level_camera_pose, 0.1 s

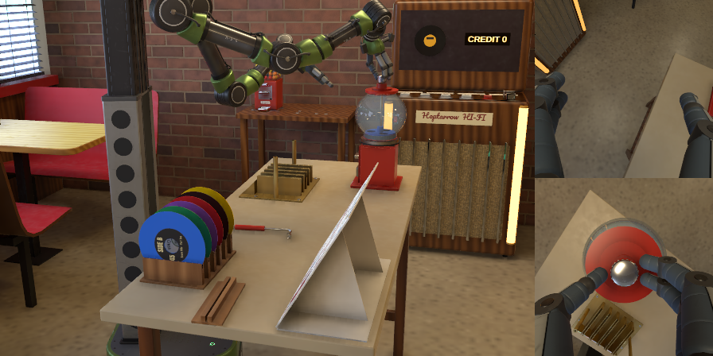R 391 299 2232, 30 95 12, 42 -2 -91, 35, tips 0 -27 145, 12 25 146, -12 26 146. L 242 378 2675, 74 67 8, 11 0 -99, 126, tips 0 74 145, 12 -72 147, -12 -72 147. Base. Camera 690, 0 28 96, 100 2 0
R598575808530595512542498409035t500500500i500500500m500500500 L560594919574567508511500401126t500500500i500500500m500500500 B500500500

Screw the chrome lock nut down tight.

R598574808523594525574500432036
